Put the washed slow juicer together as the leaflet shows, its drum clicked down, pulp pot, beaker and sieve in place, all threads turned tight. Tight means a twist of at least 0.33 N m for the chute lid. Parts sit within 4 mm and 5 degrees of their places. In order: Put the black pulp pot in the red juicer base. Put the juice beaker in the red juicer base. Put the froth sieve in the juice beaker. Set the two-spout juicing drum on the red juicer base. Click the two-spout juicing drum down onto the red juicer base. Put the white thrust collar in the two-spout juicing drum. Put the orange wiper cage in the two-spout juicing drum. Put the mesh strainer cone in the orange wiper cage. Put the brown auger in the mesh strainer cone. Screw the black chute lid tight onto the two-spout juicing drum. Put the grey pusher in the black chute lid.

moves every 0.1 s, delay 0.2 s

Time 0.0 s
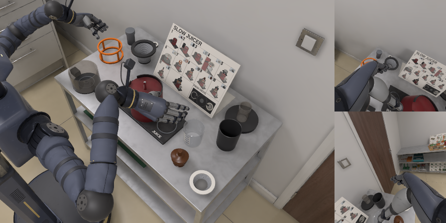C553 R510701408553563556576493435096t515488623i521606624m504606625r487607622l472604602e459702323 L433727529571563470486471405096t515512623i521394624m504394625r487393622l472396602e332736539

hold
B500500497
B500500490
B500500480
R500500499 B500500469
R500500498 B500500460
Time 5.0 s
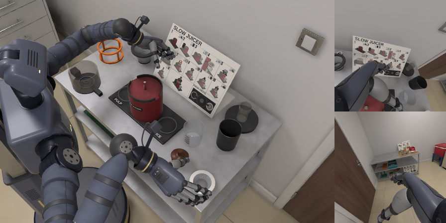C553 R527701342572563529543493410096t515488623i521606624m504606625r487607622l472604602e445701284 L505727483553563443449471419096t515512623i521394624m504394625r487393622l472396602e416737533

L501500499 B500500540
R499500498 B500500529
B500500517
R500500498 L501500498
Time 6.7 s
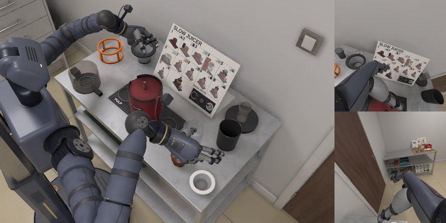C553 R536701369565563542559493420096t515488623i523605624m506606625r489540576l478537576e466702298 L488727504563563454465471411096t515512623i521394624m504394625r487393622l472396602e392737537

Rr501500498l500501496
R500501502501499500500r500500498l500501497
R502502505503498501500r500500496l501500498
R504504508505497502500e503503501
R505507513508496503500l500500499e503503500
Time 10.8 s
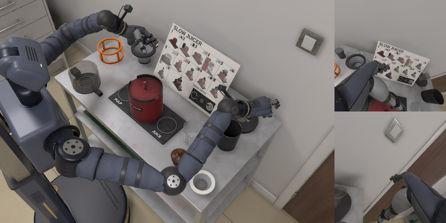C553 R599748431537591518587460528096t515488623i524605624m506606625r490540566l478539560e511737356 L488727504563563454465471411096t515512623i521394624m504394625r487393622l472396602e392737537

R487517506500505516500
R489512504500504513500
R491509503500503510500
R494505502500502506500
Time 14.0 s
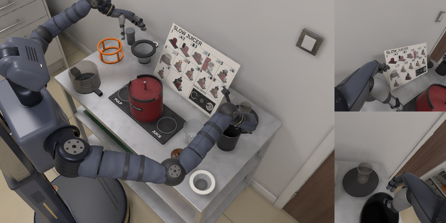C553 R588780437499599517599499513025t515526624i524567625m506567625r490540566l479539560e511744365 L467740544538577448419500441096t515512623i521394624m504394625r487393622l472396602e359743540

R500506501t500504500i500495500m500495500
Rt500505500i500495500m500495500
Rt500505500i500495500m500495500
Rt500505500i500494500m500495500
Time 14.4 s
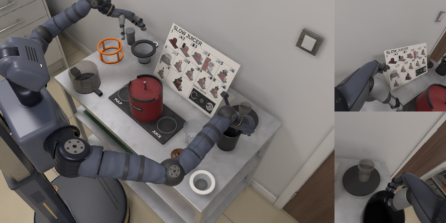C553 R588786438499599517599499513013t515532624i524560626m506560625r490540566l479539560e510746366 L467740544538577448419500441096t515512623i521394624m504394625r487393622l472396602e359743540

Rt500505500i500494500m500495500
Rt499505500i500495500m500495500
Rt500502500i500498500m500498500
Rt502520492i497490495m499491495r500500498l500500498
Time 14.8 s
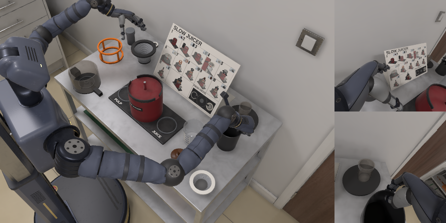C553 R588786438499599517599499513002t516537625i524554626m506554625r490540566l479539560e510746366 L467740544538577448419500441096t515512623i521394624m504394625r487393622l472396602e359743540

Rt505538478i494481489m498483488r500500497
Rt508548465i493474485m497476483l501500497
Rt508546466r500500497
Rt508546467i492474486r500500497l501501497
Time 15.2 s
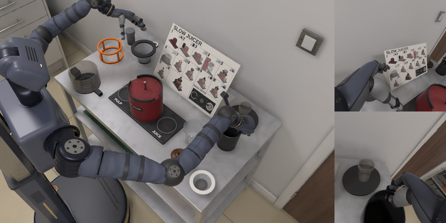C553 R588786438499599517599499513000t515540624i524552625m506552625r490540565l478539558e510746366 L467740544538577448419500441096t515512623i521394624m504394625r487393622l472396602e359743540

Ri492473485
R499498500i492473484r500500497l500500498
Rl500500498
R500499500r500500497l500500498
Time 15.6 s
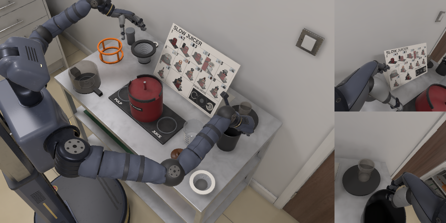C553 R588786438499599517599499513000t515541623i524551626m506552625r491540561l479540555e510746366 L467740544538577448419500441096t515512623i521394624m504394625r487393622l472396602e359743540

hold
Ri492474485r499501498l500501498
R500493501
R500483501
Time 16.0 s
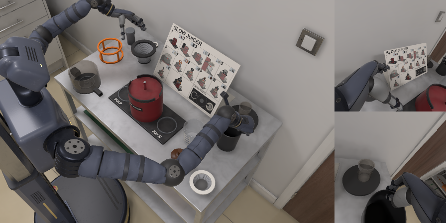C553 R588786438499599517599499513000t515541623i524551625m506552625r491540559l479540553e510746366 L467740544538577448419500441096t515512623i521394624m504394625r487393622l472396602e359743540

R499471505500499500500t509546467r500501499l500501499
R499461511500498500500e505481510
R499456520500496500500e505476518
R499456528500495500500i492473484r500502499
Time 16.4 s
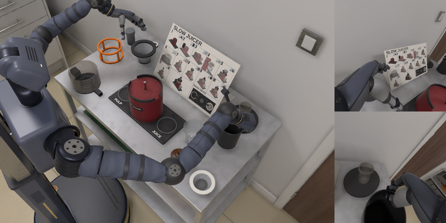C553 R588780439499599517599499514000t515541623i524551626m506552625r490541557l478541552e511743367 L467740544538577448419500441096t515512623i521394624m504394625r487393622l472396602e359743540

R498458534500494500500
R498458535500494500500
R498457534500494500500 L500500500
R497458534500494500500
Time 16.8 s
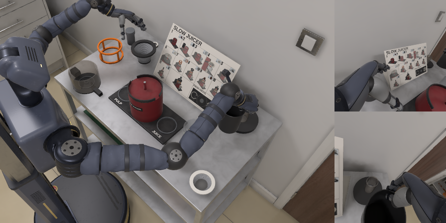C553 R587761450498598517598499521000t515541623i524551626m506552625r490543556l478542551e512733378 L467740544538577448419500441096t515512623i521394624m504394625r487393622l472396602e359743540

R493460535500494500500
R489463536500494500500
R484467536500494500500
R478471536500494499500
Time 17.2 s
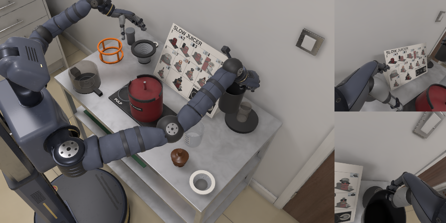C553 R586743465496598517595499530000t515541623i524551626m506552625r490543556l478542551e508719397 L467740544538577448419500441096t515512623i521394624m504394625r487393622l472396602e359743540

R472476535500494499500e474472534
R468481535500494500500e483486520 Le499497501
R465485534500494500500
R460492533500493500500
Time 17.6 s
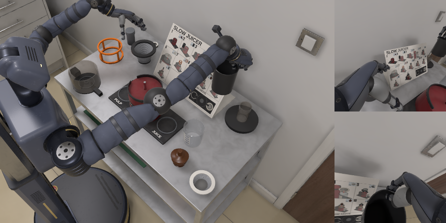C553 R578732479495598517593499538000t515541623i524551625m506552625r490543556l478542551e497705414 L467740544538577448419500441096t515512623i521394624m504394625r487393622l472396602e359743540

R457497530500494500500
R456499529500494500500
R455499529500494501500
R454499530500494501500
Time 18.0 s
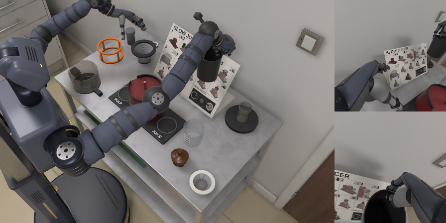C553 R561727494494599516589498547000t515541623i524551626m506552625r490543556l478542551e497708414 L467740544538577448419500441096t515512623i521394624m504394625r487393622l472396602e359742541

R454500530500494500500e492502511
R455500529500494500500e490500514
R455499529500494501500e487495515
R454500529500494501500t510545468e486490514
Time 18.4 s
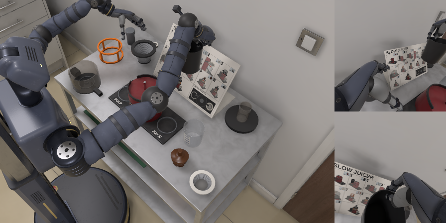C553 R542726507492599515584498554000t515541623i524551626m506552625r490543556l478542551e495711418 L467740544538577448419500441096t515512623i521394624m504394625r487393622l472396602e359742541

R454501528500494500500e486487512
R454504526500493500500e487488510
R453507523500493501500e488489508
R453513519500493501500e491490505
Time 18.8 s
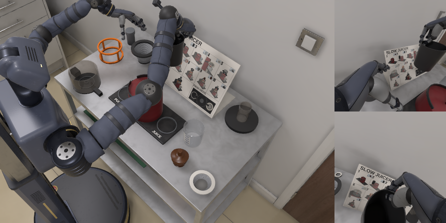C553 R519727521491599514578498562000t515541623i524551626m506552625r490543556l478542551e490707424 L467740544538577448419500441096t515512623i521394624m504394625r487393622l472396602e359742541

R454519514500493500500e496497502
R455526508500493500500e502507500
R457531503500493501500e506513498
R461534498500494501500
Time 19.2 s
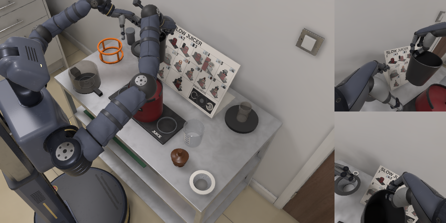C553 R499733530489599513571498570000t515541623i524551626m506552625r490543556l478542551e486704427 L467740544538577448419500441096t515512623i521394624m504394625r487393622l472396602e359742541

R464537493500494501500
R465539489500494500500i492472483
R467540488500494500500
R468541487500494501500
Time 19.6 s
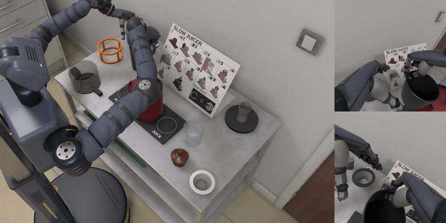C553 R481748529488599512564499577000t515541623i524551626m506552625r490543556l478542551e489710425 L467740544538577448419500441096t515512623i521394624m504394625r487393622l472396602e359742541

R470540487500494501500
R473537488500494500500
R478533489499496500500
R489527491499498501500
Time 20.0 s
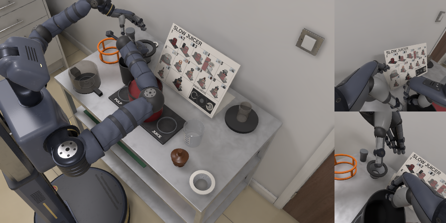C553 R469763524487598511558498581000t515541623i524551626m506552624r490543556l478542551e493720423 L467740544538577448419500441096t515512623i521394624m504394625r487393622l472396602e359742541

R498518494
R502508496500499500500
hold
hold
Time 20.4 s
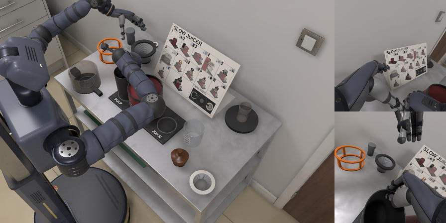C553 R461777520486598510554499584000t515541623i524551626m506552624r490543556l478542551e494726422 L467740544538576448419500441096t515512623i521394624m504394625r487393622l472396602e359742541

hold
R498501500497500497500
R497504500495500494500e492502509
R496507500495500493500e491504510
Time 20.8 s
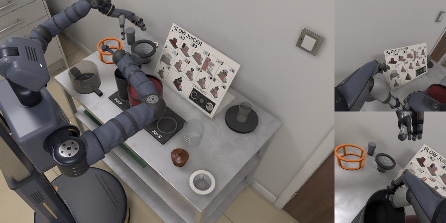C553 R462778519486598510553499585000t515541623i524551626m506552624r490543556l478542551e494727422 L467740544538577448419500441096t515512623i521394624m504394625r487393622l472396602e359742541

R496509500495500493500e491507509
R496507502e492505508
R494505504
R497504503502500501500
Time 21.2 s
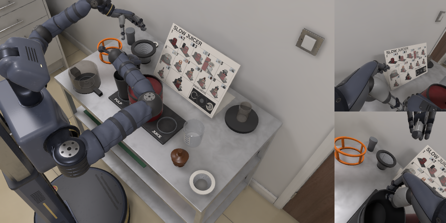C553 R461781519496600503553500585000t515541623i524551626m506552624r490543556l478542551e490728426 L467740544538577448419500441096t515512623i521394624m504394625r487393622l472396602e359742541

R500503500504500504500
R505502495506500506500
R507503491507500507500
R507504492506500506500
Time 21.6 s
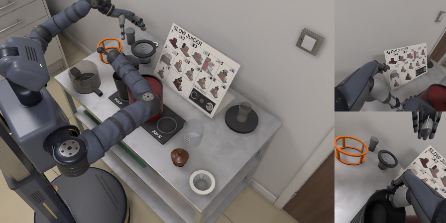C553 R459783520494600505553499585000t515541623i524551626m506552624r490543556l478542551e490730426 L467740544538576448419500441096t515512623i521394624m504394625r487393622l472396602e359742541

R505504494503500504500
R502503497
L499500501
hold
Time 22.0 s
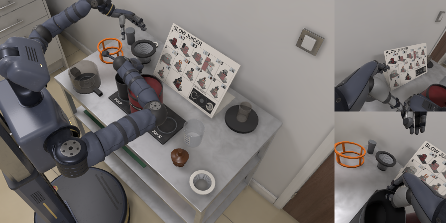C553 R462783518486598513553496584000t515541623i524551626m506552624r490543556l478542551e495734419 L467740544538577448419500441096t515512623i521394624m504394625r487393622l472396602e359742541

hold
Rt507536479i494478488m498482489
R500501500t502514495i498492497m499493497
Rt500499500i500501500m500501500
Rt500498500i500502500m500502500
Rt500498500i500503500m500503500
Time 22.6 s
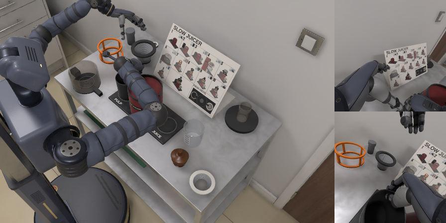C553 R462783517486598513553496584000t515540624i524551626m506552625r490543556l478542551e495734419 L467740544538577448419500441096t515512623i521394624m504394625r487393622l472396602e359742541

Rt500497500i500504500m500504500
Rt500488500i499514499m500512500r500498504l501498502
Rt500487500i500513500m500512500r500499503l500499503
Rt500492500r500498507l501498506
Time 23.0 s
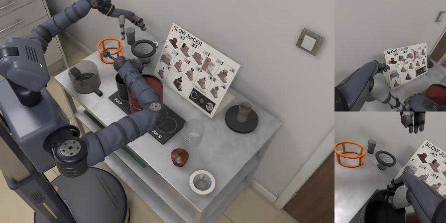C553 R462784517486598513553497584003t515537624i524555626m506555625r490543556l478542551e495734419 L467740544538577448419500441096t515512623i521394624m504394625r487393622l472396602e359742541

Rr500500504l500499505 L500500499
R500494499t500495500i500506500m500507500r500500504l500499502
R501484498t500492500i500508499m500509500r500500502l500500502
R504473496i500507499r500500502e505482496
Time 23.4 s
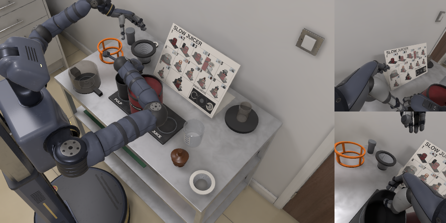C553 R462784517486598513553497584026t515526624i524567626m506567625r490541562l479540556e495734419 L467740544538577448419500441096t515512623i521394624m504394625r487393622l472396602e359742541

R506464494500501501500i500504500
R512460489501503502500r500499501l500500501
R520461482501505503500r500499501l500500501
R527463476501507504500
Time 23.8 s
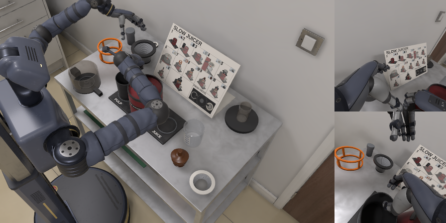C553 R464773516485598513554497584042t515519624i524575625m506576625r490541564l478539558e497728417 L467740544538577448419500441096t515512623i521394624m504394625r487393622l472396602e359742541

R530465473501508505500r500500501e516485471
R531469471501508506500e516486467
R533473470502509506500e515490464
R536481468502509505500e514498462 L500500500
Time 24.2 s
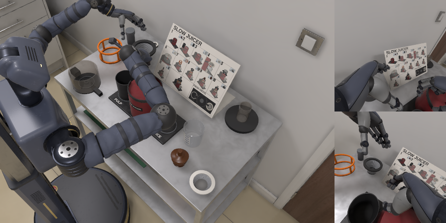C553 R472759508482597516561498579043t515518624i524576625m506576625r490540565l478539559e504721407 L467740544538576448419500441096t515512623i521394624m504394625r487393622l472396602e358742541

R538490465502509505500e513502458
R539499464502510505500
R539508465503509505500
R537514466503509505500
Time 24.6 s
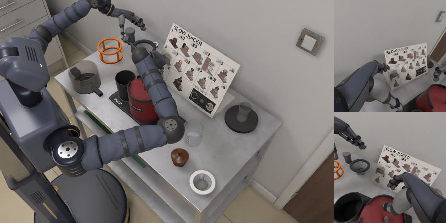C553 R487749495477595522571501570043t515518624i524576625m506576625r490541566l478539559e510719390 L467740544538576448419500441096t515512623i521394624m504394625r487393622l472396602e359742541

R537518466503509505500
R537518466503508504500e500512457
R537518466503508504500e497510458
R536518466503509504500e495510460 Le500500500
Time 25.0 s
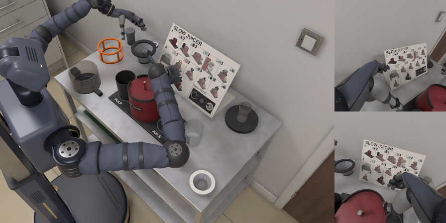C553 R506753478473591531581504558043t515518624i524576625m506576625r490541566l478539559e513726371 L467740544538576448419500441096t515512623i521394624m504394625r487393622l472396602e359742541

R536519466503509504500e494510463
R536520466503508504500e492510464
R537517466503508504500e491505467
R537518466503509504500
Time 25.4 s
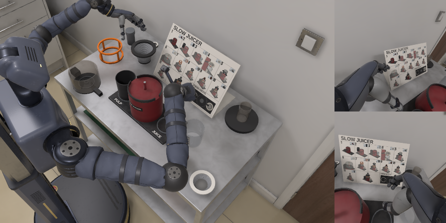C553 R522762464472588539588507548043t515518624i524576625m506576625r490541566l478539559e511730353 L467741544538577448419500441096t515512623i521394624m504394625r487393622l472396602e359742541

R536519466503509505500
R535518467503508504500
R533516470503508503500
R527513475503507503500
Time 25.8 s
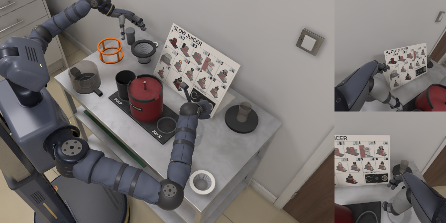C553 R538769450471584546592511537043t515518624i524576625m506576625r490541566l478539559e507733340 L467740544538577448419500441096t515512623i521394624m504394625r487393622l472396602e359742541

R519509482502505502500
R511506489501503501500
R505503495
R501501499
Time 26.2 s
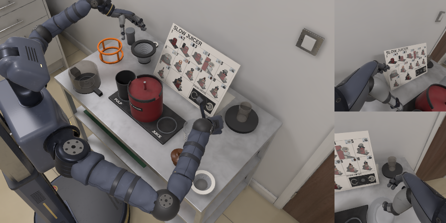C553 R550775439473581552595514528043t515518624i524576625m506576625r490541566l478539559e504735334 L467740544538577448419500441096t515512623i521394624m504394625r487393622l472396602e359742541

hold
hold
R498507503t500504500i500495500m500496500
R496515505
R494522507500499501500t500504500i500495500m500496500
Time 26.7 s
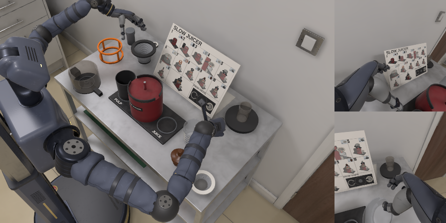C553 R551776438473580553595514527043t515518624i524576625m506576625r490541566l478539559e504735333 L467740544538577448419500441096t515512623i521394624m504394625r487393622l472396602e359742541

R494523509t500504500i500495500m500496500
R495522508i500495500m500496500e502505506
R496519507t500503500i500495500m500496500
R497515505t500503500i500495500m500496500
